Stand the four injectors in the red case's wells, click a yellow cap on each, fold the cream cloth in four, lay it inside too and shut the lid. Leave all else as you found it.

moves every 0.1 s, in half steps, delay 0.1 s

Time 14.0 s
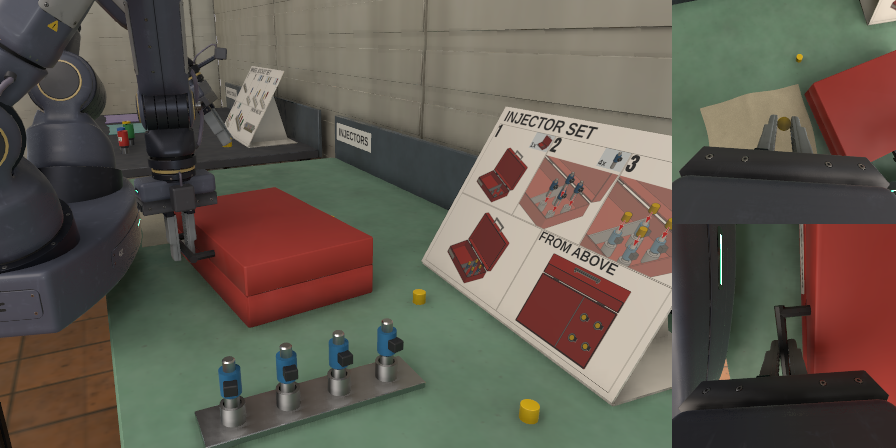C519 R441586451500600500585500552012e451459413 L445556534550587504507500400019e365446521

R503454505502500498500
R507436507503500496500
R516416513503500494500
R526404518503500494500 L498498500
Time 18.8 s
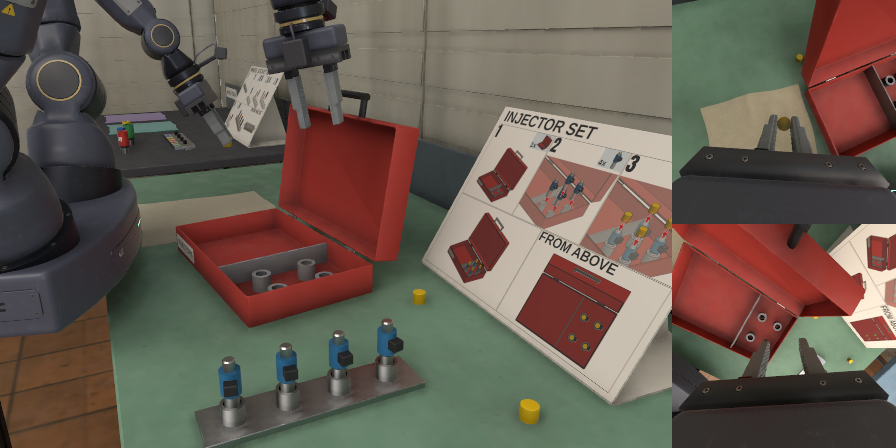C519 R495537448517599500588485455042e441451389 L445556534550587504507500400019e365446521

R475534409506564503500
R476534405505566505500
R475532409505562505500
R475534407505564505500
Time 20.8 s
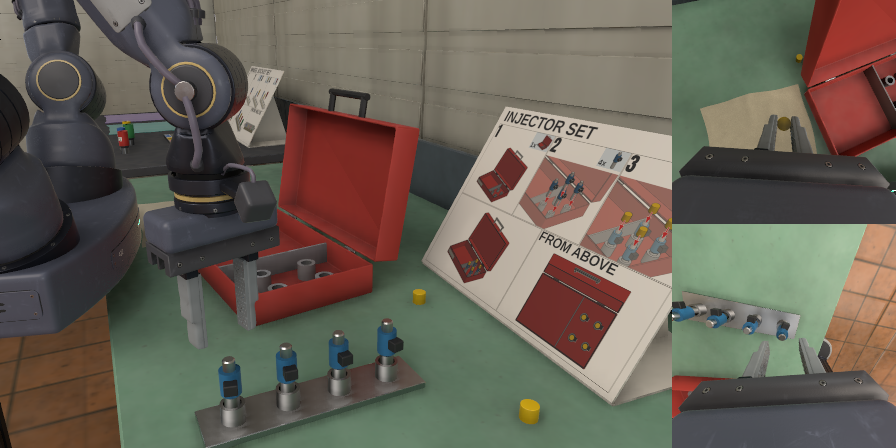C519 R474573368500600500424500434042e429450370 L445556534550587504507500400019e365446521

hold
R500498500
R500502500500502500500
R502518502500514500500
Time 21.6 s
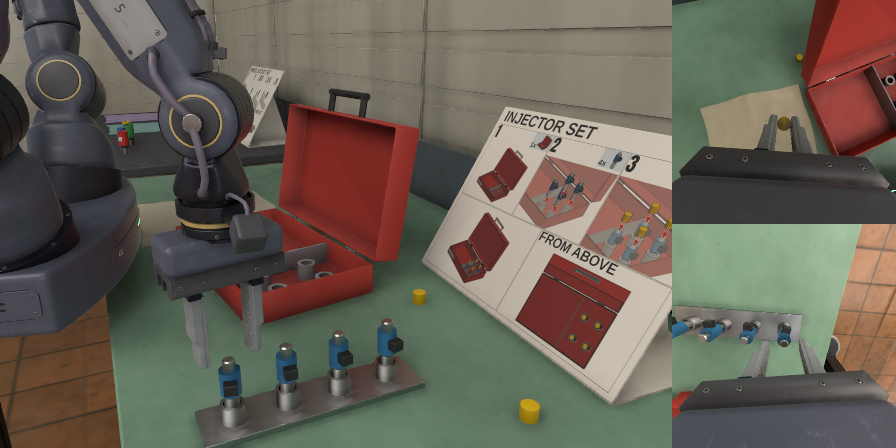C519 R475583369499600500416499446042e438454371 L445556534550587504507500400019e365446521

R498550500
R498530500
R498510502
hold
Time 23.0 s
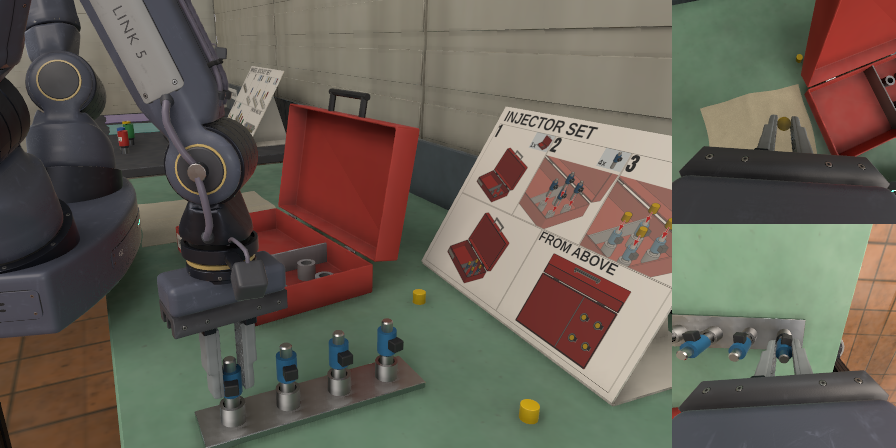C519 R475588369500600500415500447021e444458371 L445556534550587504507500400019e365446521

R498478500500498500500
R498458500500494500500
R500448500500480500500
R498446500500466500500
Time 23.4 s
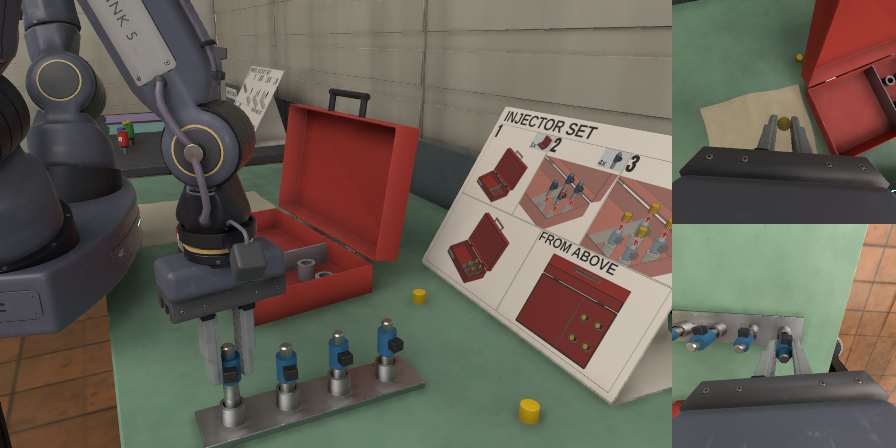C519 R475582369500600500418500442021e438454370 L445556534550587504507500400019e365446521

R500446500500458500500
R498450500502460500500
R499454504502460500500
R499456508500458500500
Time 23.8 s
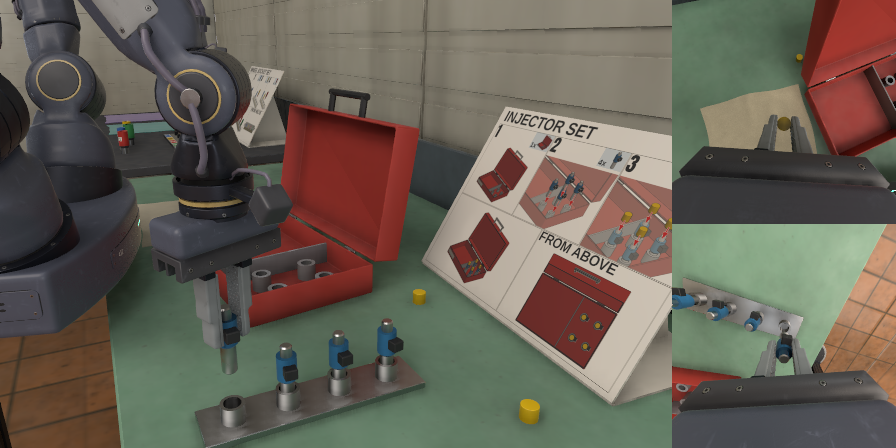C519 R475571369500600501438500421021e428450369 L445556534550587504507500400019e365446521

R500464516500458500500
R503470523500458500500
R504478529500458500500
R505484535500458500500
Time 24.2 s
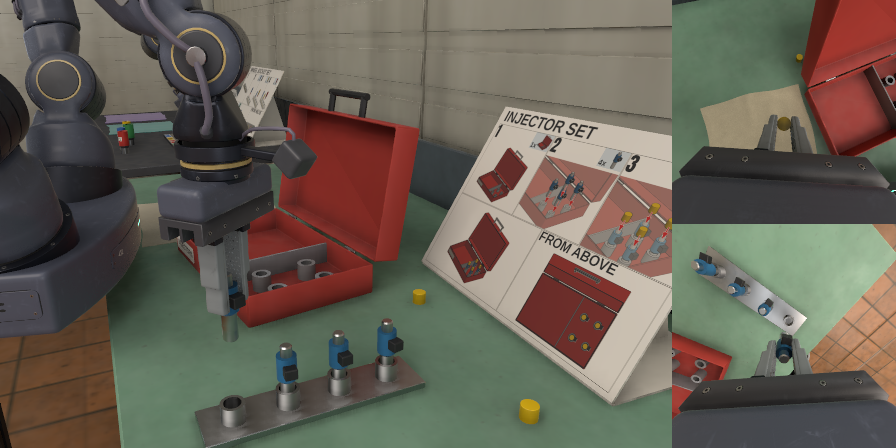C519 R476565374500600500468500405021e423449369 L445556534550587504507500400019e365446521

R504492541500460500500
R505496547500460500500
R505498549500458500500
R505498549500458500500
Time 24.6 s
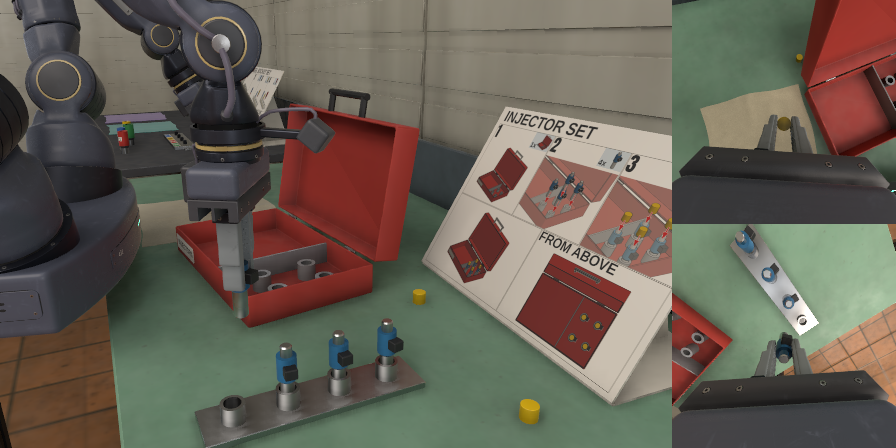C519 R477564382500600500493500400021e425449370 L445556534550587504507500400019e365446521

R507498550500458500500
R507500552502458500500
R507500552502460500500
R505498549500460500500
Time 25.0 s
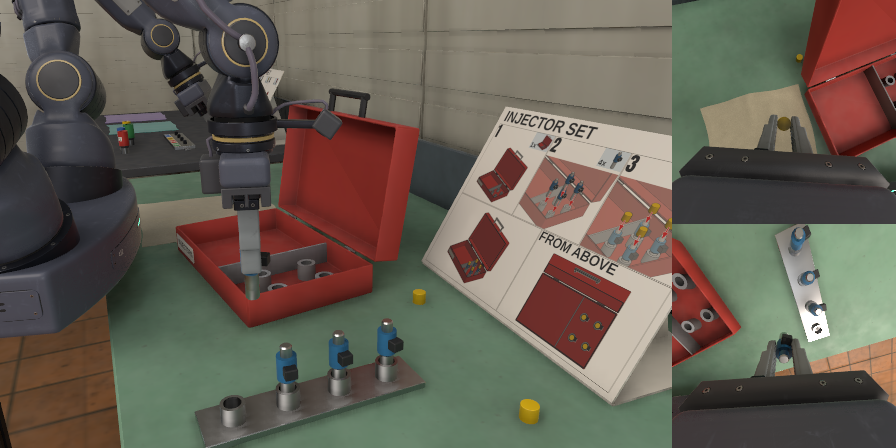C519 R479564394499600500526500403021e429449372 L445556534550587504507500400019e365446521

R507498550500458500500
R507498550500458500500
R507500548500460500500
R507498550500458498500e523508505
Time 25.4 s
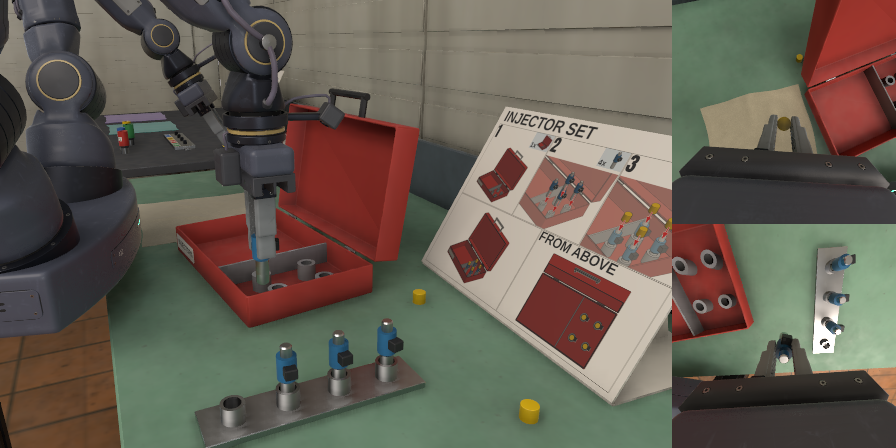C519 R481564404499600500553500415021e433450374 L445556534550587504507500400019e365446521

R505498551502458500500
R505498549502460500500
R505500549500460500500
R507500550500458498500
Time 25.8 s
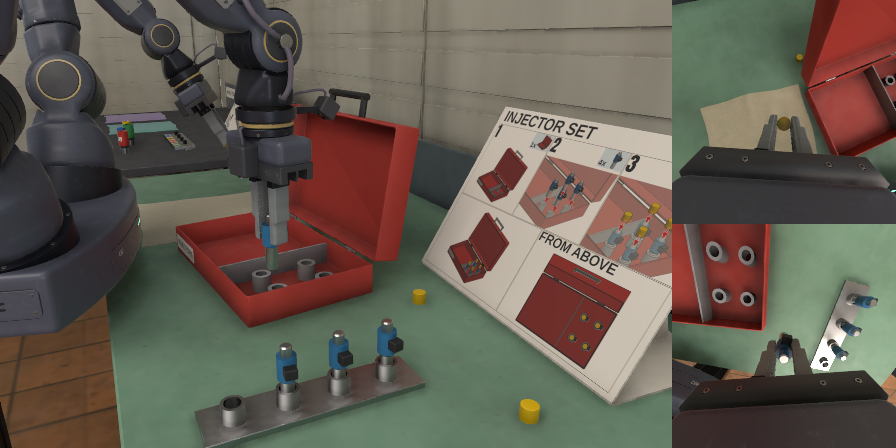C519 R482564413499600500573501431021e438452376 L445556534550587504507500400019e365446521

R507498550500458500500
R507498550502458500500
R505498547500460500500
R505498549500458498500
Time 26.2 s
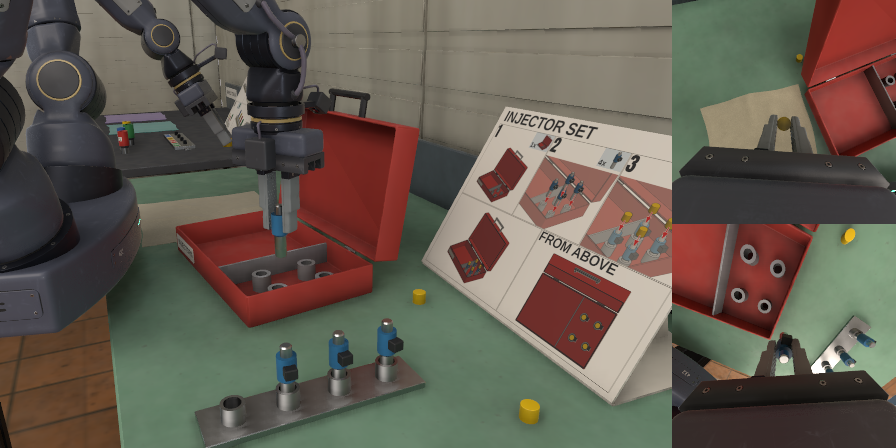C519 R484564423499600500590501456021e444454380 L445556534550587504507500400019e365446521

R505498551500458500500
R507498550502458500500
R507500550500458500500
R505498547500458498500
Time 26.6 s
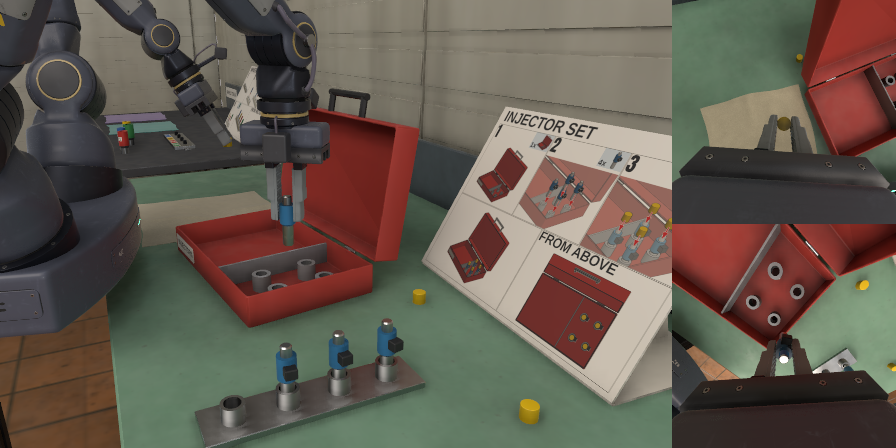C519 R485564434499600500599501485021e450457384 L445556534550587504507500400019e365446521

R505498549500458500500
R505498549502460500500
R507500548500460500500
R507498548500458498500
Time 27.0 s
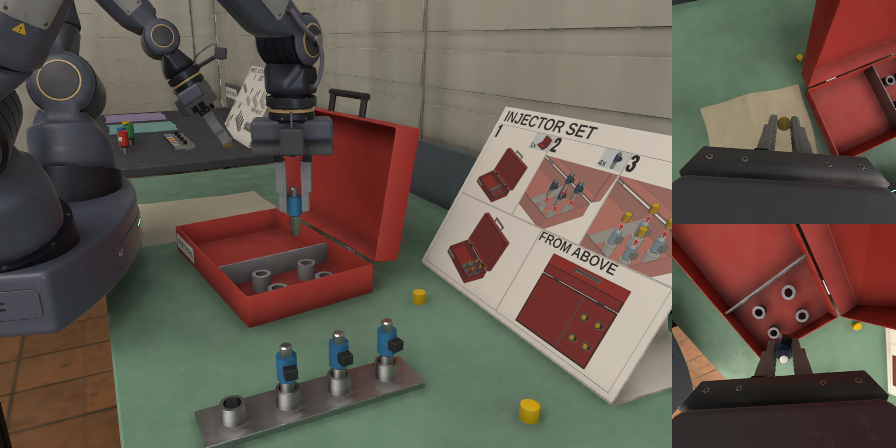C519 R487564445499600499598501518021e455460389 L445556534550587504507500400019e365446521

R505500547500458500500
R505502545502460500500
R504508541502460500500
R503516535500462500500
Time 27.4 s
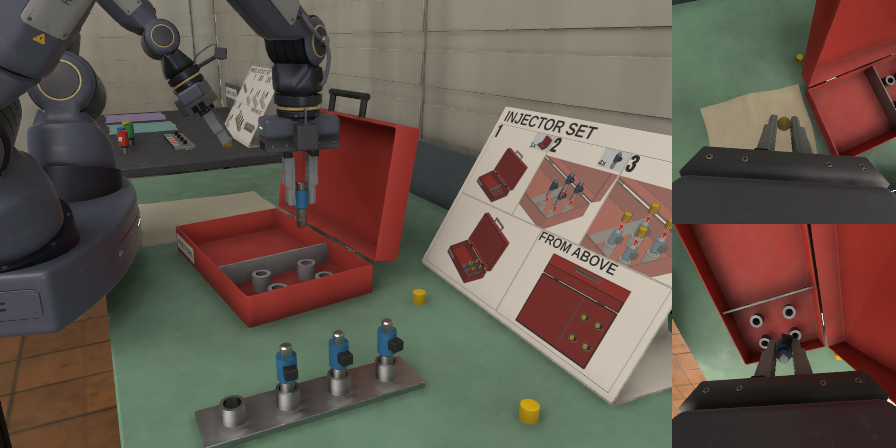C519 R488565454499600500589501545021e460465394 L445556534550587504507500400019e365446521

R502538527500474498500
R503558523
R500572512500498500500
R499570504
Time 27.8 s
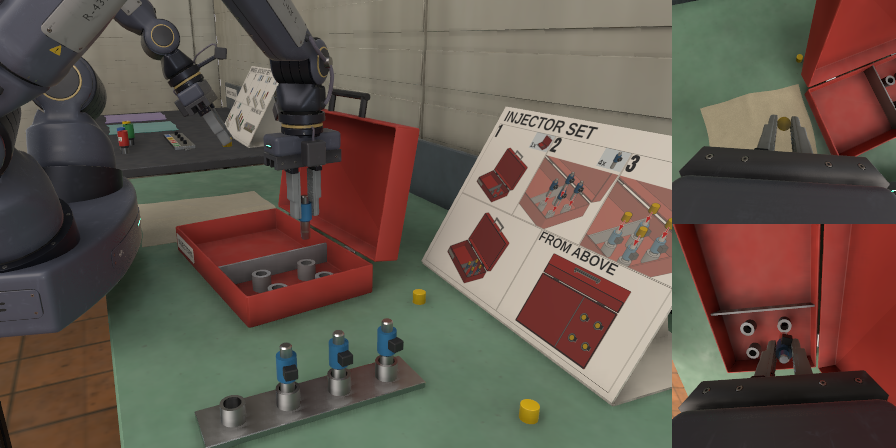C519 R489578459499600499585501553021e466471400 L445556534550587504507500400019e365446521

R498544498
hold
hold
hold
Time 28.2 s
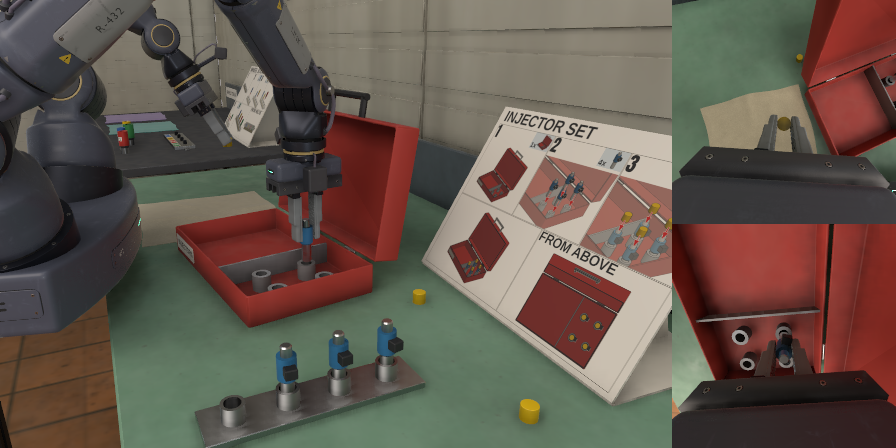C519 R489582458499600499585501552021e468474402 L445556534550587504507500400019e365446521

hold
R498500500
R496504499
R496506499
R498508500
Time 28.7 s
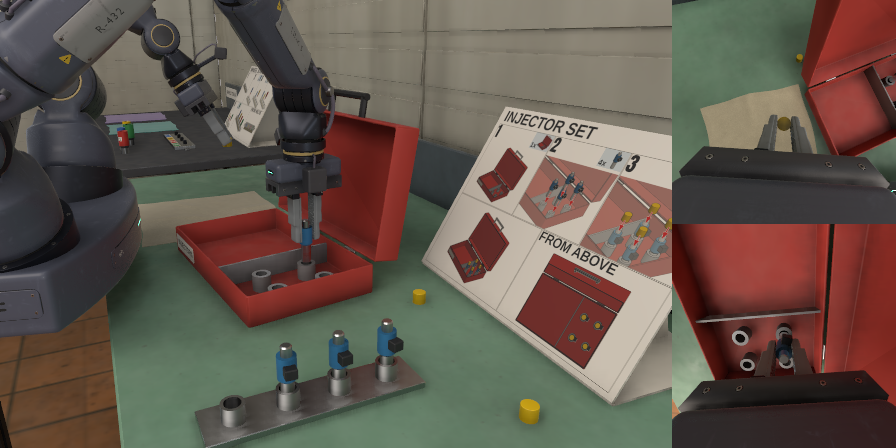C519 R488583458499600499585501552021e468474402 L445556534550587504507500400019e365446521

R500510498
R498510498
R498510498
R498510498
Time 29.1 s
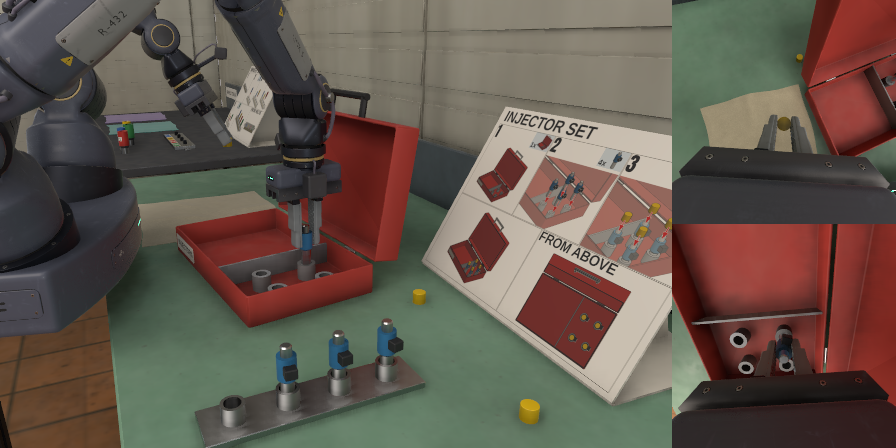C519 R489585458499600499585501552021e469475403 L445556534550587504507500400019e365446521

R498510498
R498510500
R498508500
R500508500
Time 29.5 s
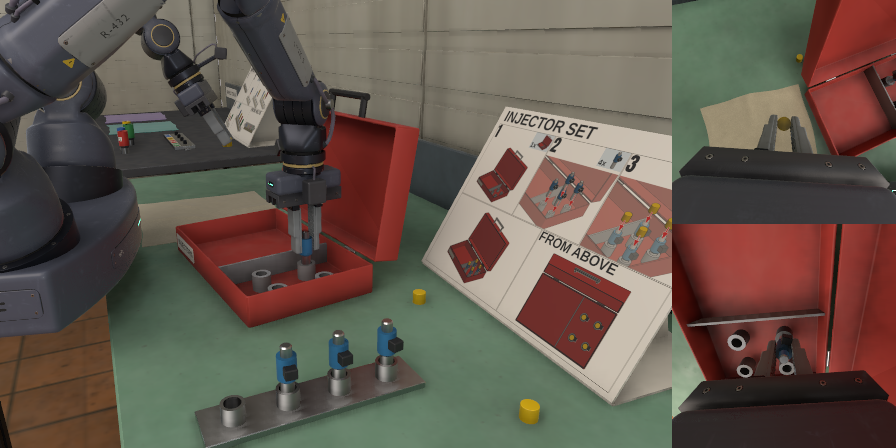C519 R488587458499600499585501552021e470476404 L445556534550587504507500400019e365446521

R498508498
R498510498500500500521
hold
hold
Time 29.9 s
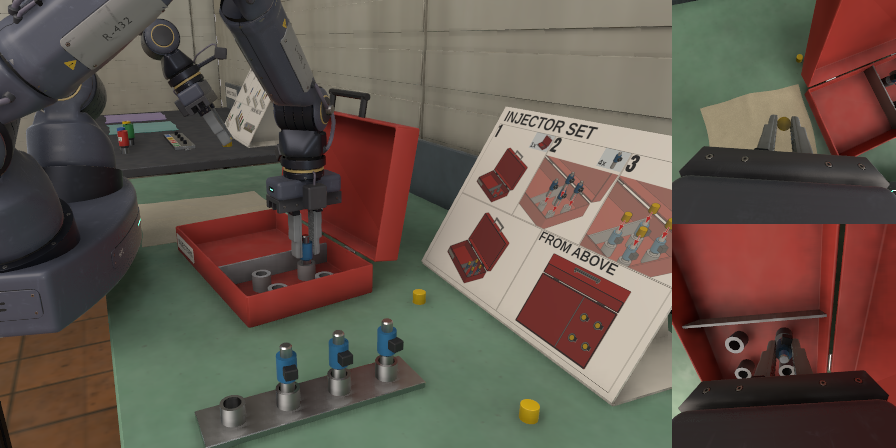C519 R489589458499600499585501552021e470477404 L445556534550587504507500400019e365446521

hold
hold
hold
hold
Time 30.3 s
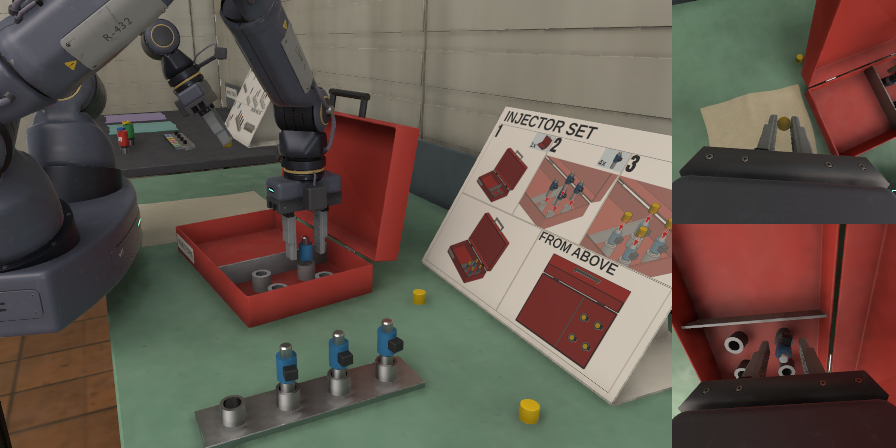C519 R489589458499600499585501552042e470477404 L445556534550587504507500400019e365446521

hold
hold
hold
hold
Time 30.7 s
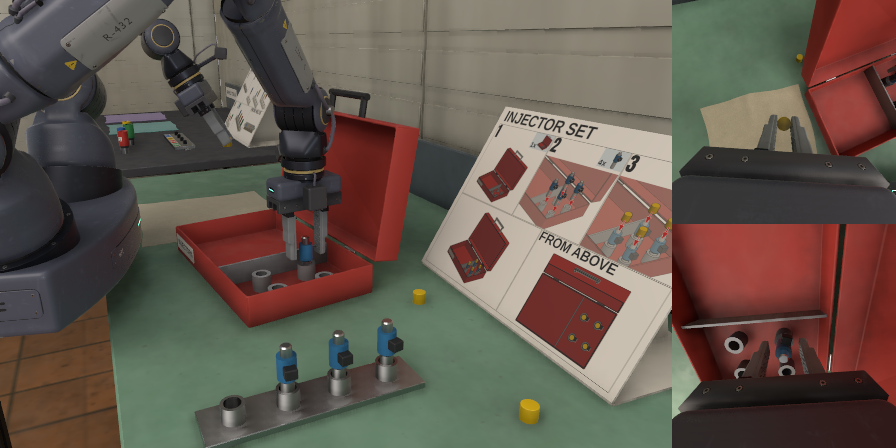C519 R489589458499600499585501552042e470477404 L445556534550587504507500400019e365446521

R498468500
R499434496
R499408480
R499408455500502500500e463452438
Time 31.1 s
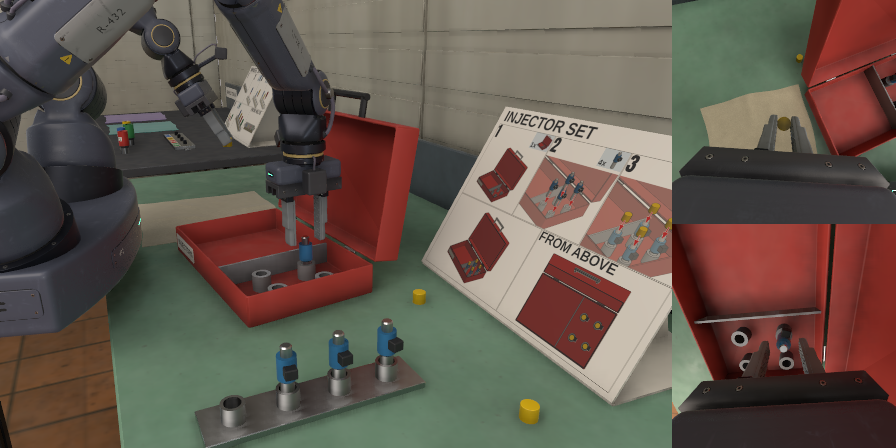C519 R489576456500600499585501552042e466471400 L445556534550587504507500400019e365446521

R499434423500506500500
R499468395500508500500
R499492381500508500500
R498496378500508500500
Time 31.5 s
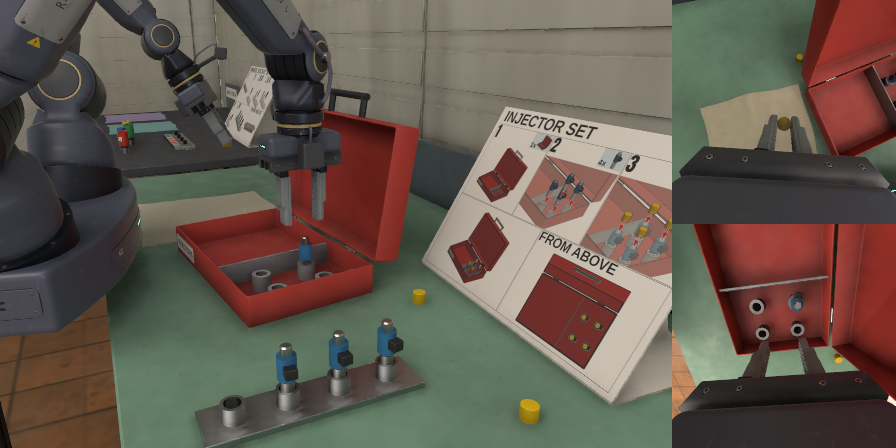C519 R489569438500600500588500548042e458464384 L445556534550587504507500400019e365446521

R498498380500508500500
R498498380500508500500
R499498383500508500500
R499498383500508500500
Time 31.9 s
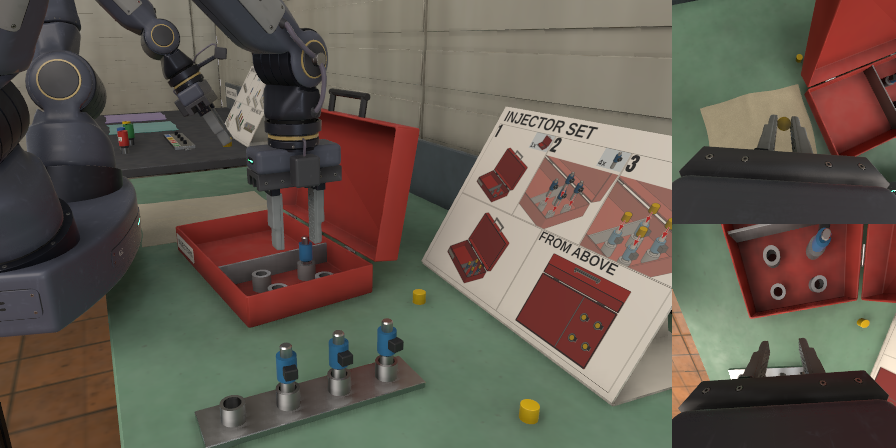C519 R489569411500600500590500543042e448460371 L445556534550587504507500400019e365446521

R499498381500508500500
R498496380500508500500
R498496380500508500500
R497500384500508498500
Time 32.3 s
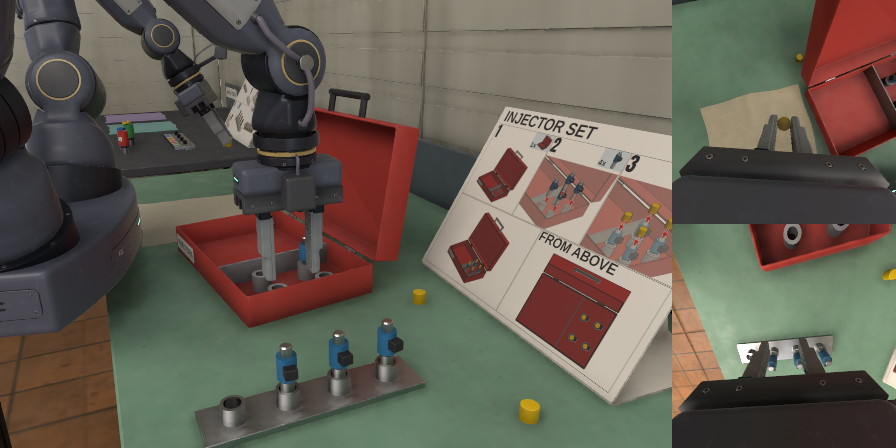C519 R489569390500600501592500538042e438457362 L445556534550587504507500400019e365446521

R498514405
R498526433498504500500
R499522467
R500510488
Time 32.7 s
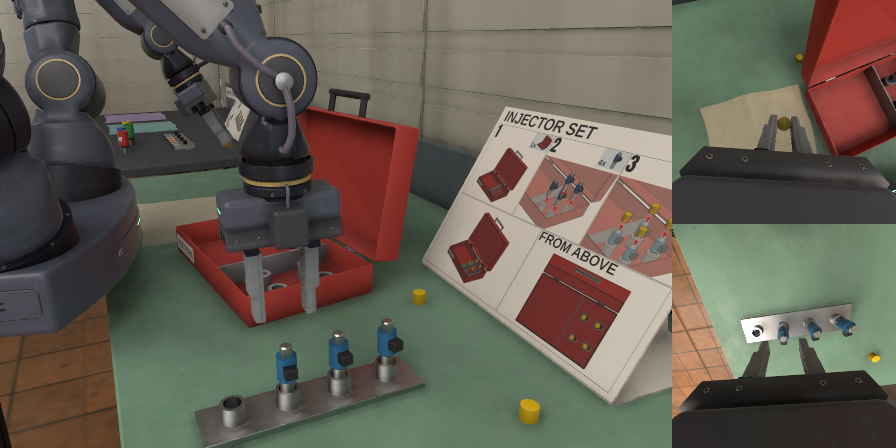C519 R488573375500600500594500535042e436459358 L445556534550587504507500400019e365446521

hold
hold
hold
hold
R497498504
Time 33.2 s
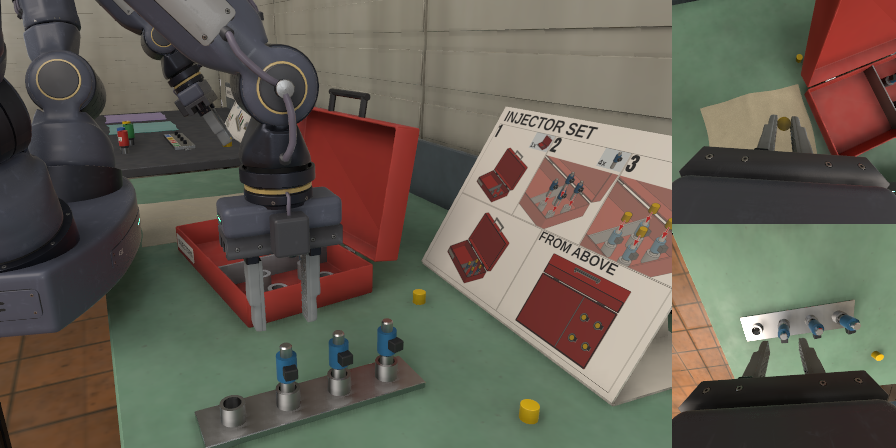C519 R489573375500600500594500535042e436459358 L445556534550587504507500400019e365446521

hold
hold
hold
R498518500
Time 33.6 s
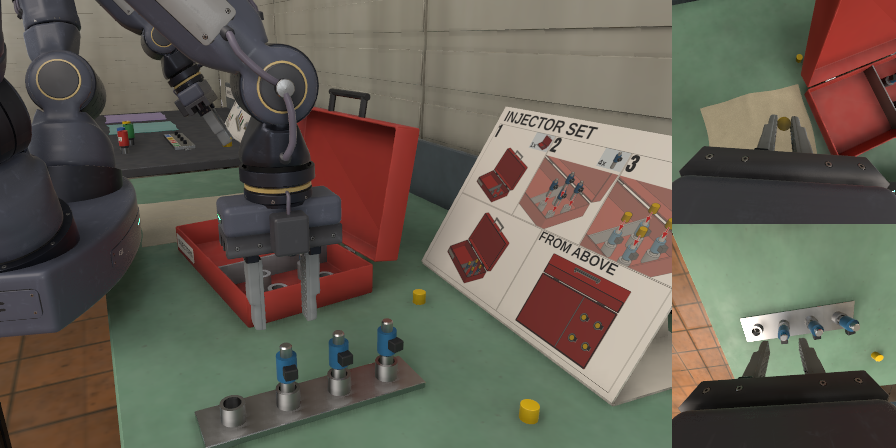C519 R489573375500600500594500535042e436459358 L445556534550587504507500400019e365446521

R498538498502502500500
R498552498
R498552498
R498550500
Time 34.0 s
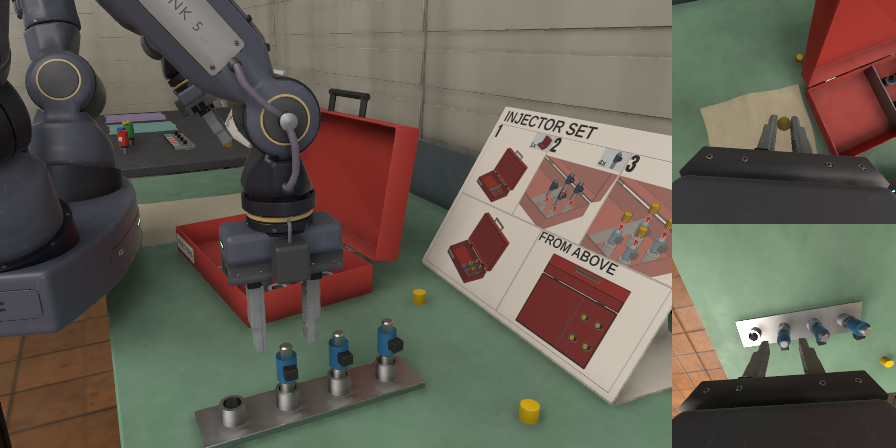C519 R488582375500600501594500534042e442463357 L445556534550587504507500400019e365446521

R498542500
R498528500
hold
hold
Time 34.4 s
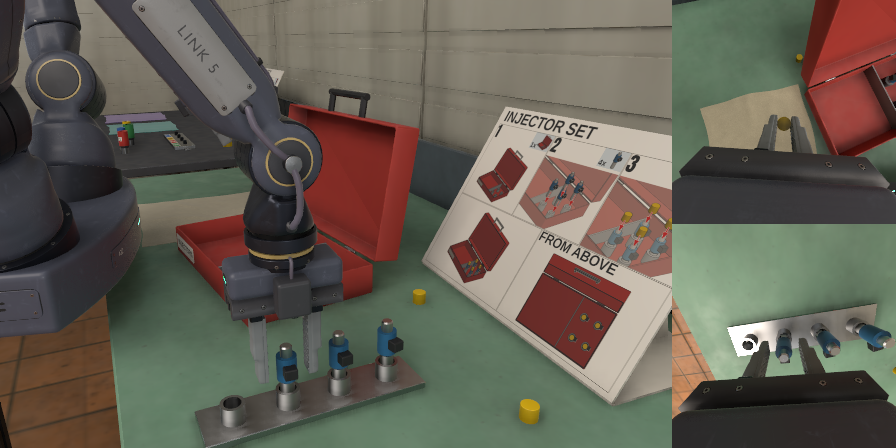C519 R488588375500600501594500534042e446466356 L445556534550587504507500400019e365446521

R498496500500500498471
hold
R498498500500500500500
hold
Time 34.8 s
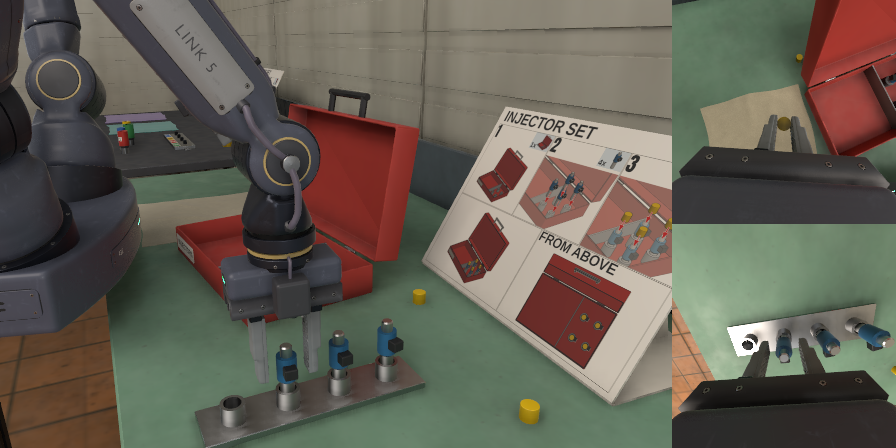C519 R488588375500600501594499534042e446466356 L445556534550587504507500400019e365446521

hold
hold
hold
hold
hold
R498498500500500500490
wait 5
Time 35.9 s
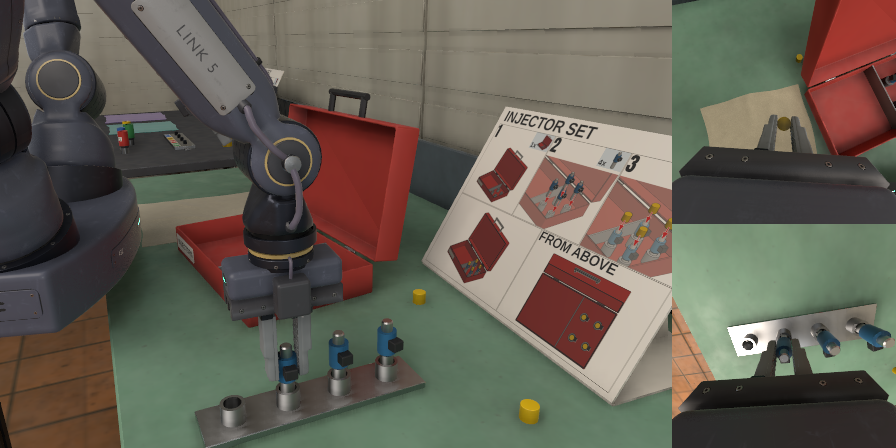C519 R488588375500600501594500534021e446466356 L445556534550587504507500400019e365446521

R498478500
R498454500
R498424502498498500500
R499408508500494500500
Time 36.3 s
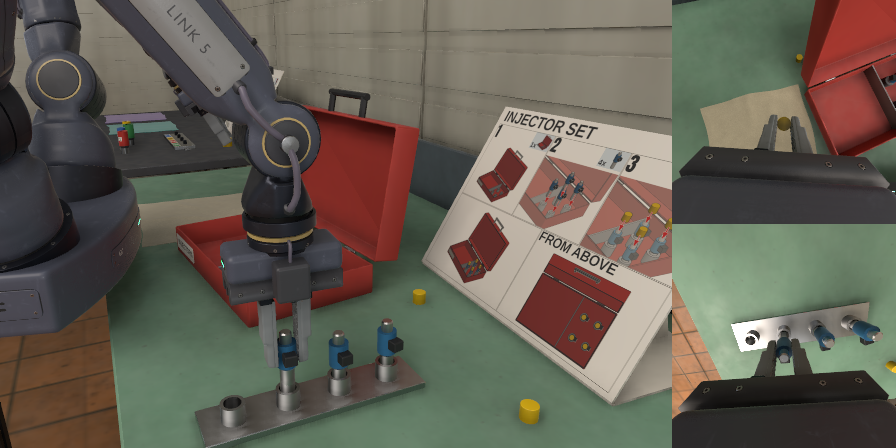C519 R488580375500600500594500535021e441462357 L445556534550587504507500400019e365446521

R504406531500492500500
R505422559500492500500
R509452590500492500500
R510480609500492500500e531506521
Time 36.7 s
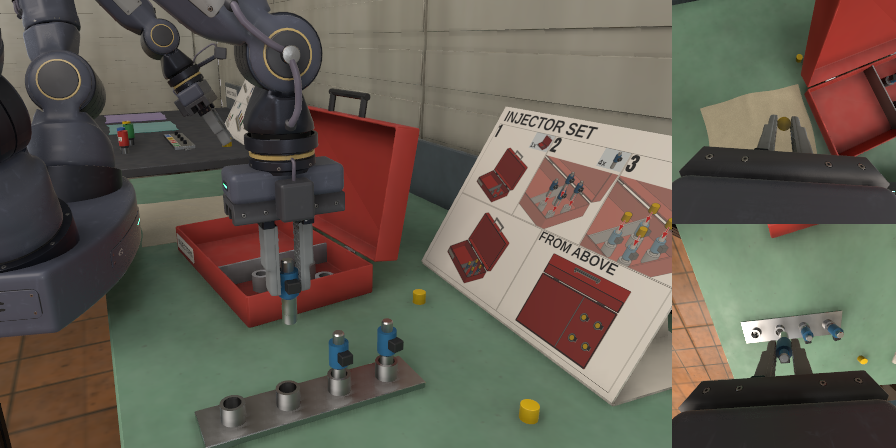C519 R490564385501600500592499540021e434456361 L445556534550587504507500400019e365446521

R511498617500492500500
R511500619500492500500
R511498619500492500500
R511498617500492500500
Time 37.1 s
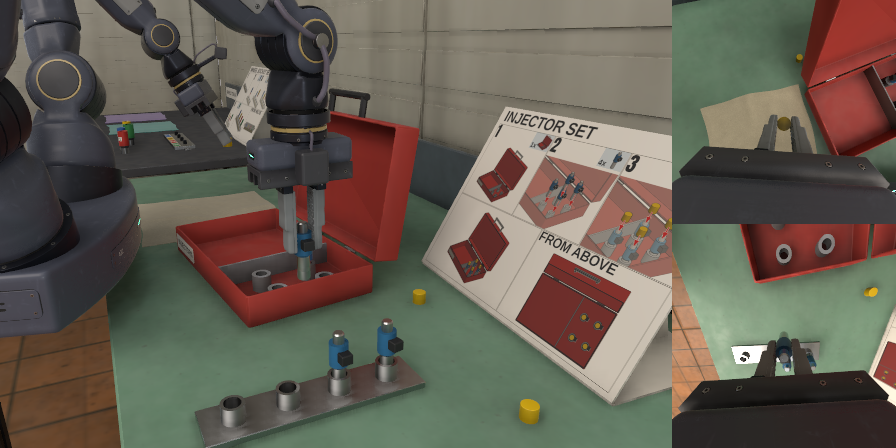C519 R492564409500600500589500545021e445459368 L445556534550587504507500400019e365446521

R511498615500494498500
R511500617500492498500
R511504617500492500500
R510512609502492500500
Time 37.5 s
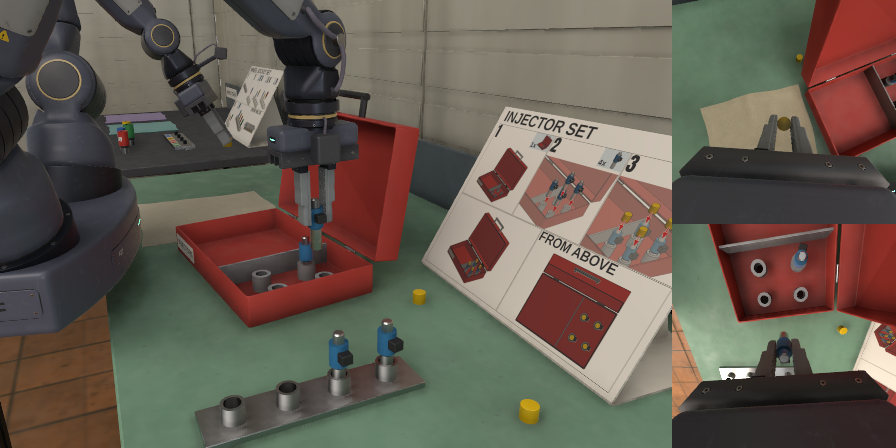C519 R495565433500600499587500550021e456463380 L445556534550587504507500400019e365446521

R508538580
R505564549
R501578520
R499572506
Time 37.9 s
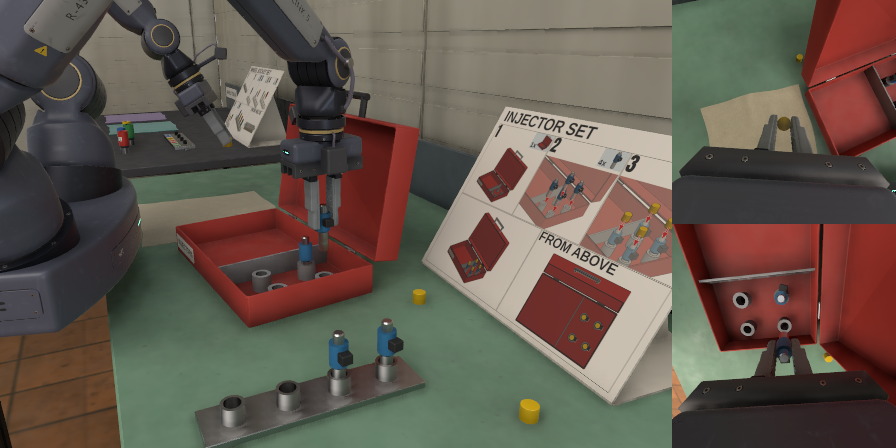C519 R497576446500600500586500552021e466471391 L445556534550587504507500400019e365446521

R496544497
hold
hold
hold
